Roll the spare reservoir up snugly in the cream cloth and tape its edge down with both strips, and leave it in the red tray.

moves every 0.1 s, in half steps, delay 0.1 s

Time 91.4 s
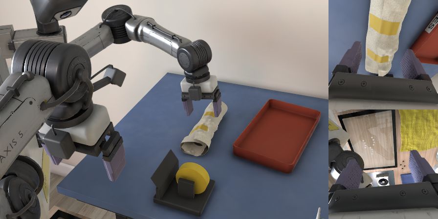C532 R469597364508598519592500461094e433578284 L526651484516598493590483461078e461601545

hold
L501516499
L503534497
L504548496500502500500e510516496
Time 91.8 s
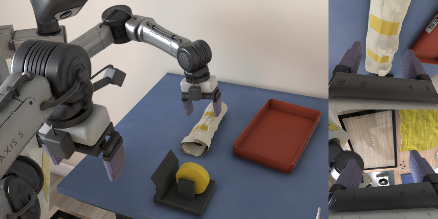C532 R469597364508598519592500461094e433578284 L526652484516598493590482460078e461601545

L507548496
L507546499
L507538499
L504522499
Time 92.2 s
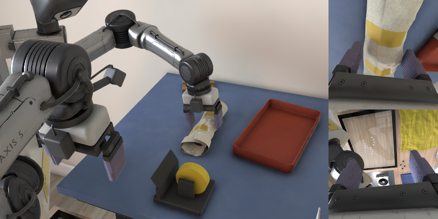C532 R469597364508598519592500461094e433578284 L527662483516598493590483459078e464606544

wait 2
L500500500500500500466
hold
L500500500
hold
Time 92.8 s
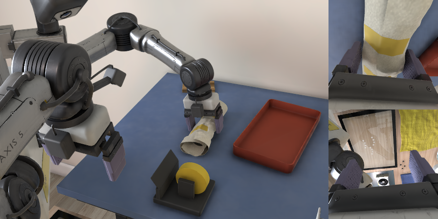C532 R469597364508598519592500461094e433578284 L528664483516598493590482459078e464607544

hold
hold
hold
hold
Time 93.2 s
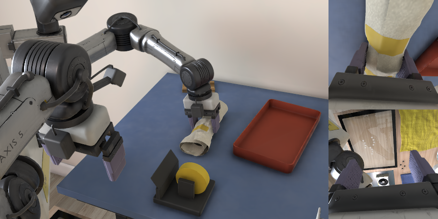C532 R469597364508598519592500461094e433578284 L528664483516598493590482459052e464607544

hold
hold
L500482500500500500490
L500462500
L503436500
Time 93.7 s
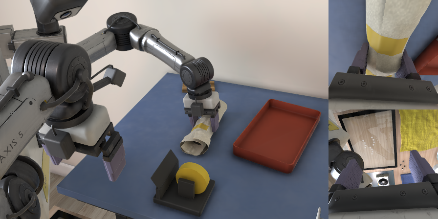C532 R469597364508598519592500461094e433578284 L527661482516598492590482459052e464606544

L511424500e497464492
L538430496500504497500e513466476
L568450494500506497500e530482462
L592474490499508496500e545502449
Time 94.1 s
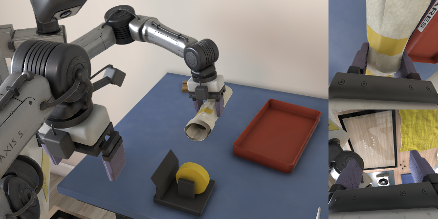C532 R468597364508598519592500461094e433578284 L535648482517598492589482457052e466600540

L603490490497508494500e549510442
L607500488497508494500
L609502490497508494500
L609500490497510494500
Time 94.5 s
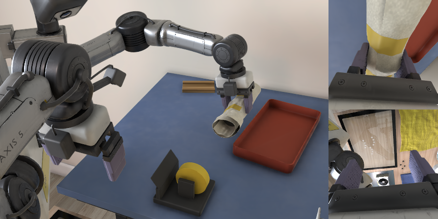C532 R469597364508598519592500461094e433578284 L556647480518598489585478453052e477604526

L609500490499510493500
L596508491500508494500
L581514493500506494500
L555524496
